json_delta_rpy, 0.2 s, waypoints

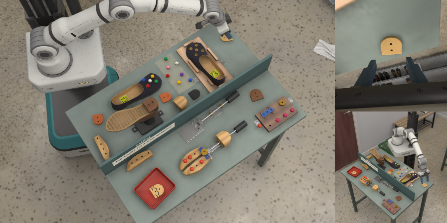R 78 798 61, -5 40 -92, -99 -13 0, 57. Camera 1130 405 1766, -39 3 -92, 17 98 -4

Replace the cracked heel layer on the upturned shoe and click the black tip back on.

{"arm": {"position": {"x": -2.8, "y": 9.3, "z": -32.4}, "rotation": {"roll": 0.1, "pitch": -0.1, "yaw": -0.6}, "grip": 0.59}}
